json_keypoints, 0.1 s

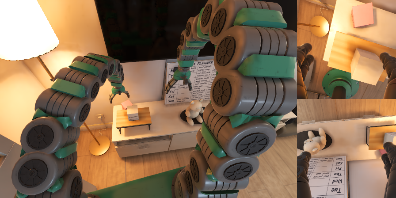R 537 -329 510, 0 0 -100, 13 99 0, 126, tips 0 -75 146, 12 74 147, -12 74 147. L 730 43 317, 15 6 -99, 15 -99 -3, 122, tips 0 70 145, 12 -69 147, -12 -69 147. Camera 27 -18 1050, 65 -16 -74, -23 -97 0
{"right": {"points": [537.3, -329.1, 629.6, 528.2, -401.8, 509.7, 546.5, -256.8, 509.5], "thumb": [0.0, -74.9, 145.6], "index": [11.5, 73.6, 146.7], "middle": [-11.5, 73.6, 146.7]}, "left": {"points": [711.7, 36.4, 435.6, 740.8, -26.7, 314.8, 719.2, 113.4, 319.6], "thumb": [0.0, 70.0, 145.4], "index": [11.5, -69.0, 146.9], "middle": [-11.5, -69.0, 146.8]}}

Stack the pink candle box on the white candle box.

{"right": {"points": [537.3, -329.3, 629.6, 528.2, -401.8, 509.6, 546.5, -256.9, 509.6]}, "left": {"points": [733.0, 12.8, 395.3, 773.5, -47.9, 276.5, 743.0, 90.7, 280.1], "thumb": [0.0, 70.6, 145.7], "index": [11.5, -69.1, 147.1], "middle": [-11.5, -69.1, 147.1]}}
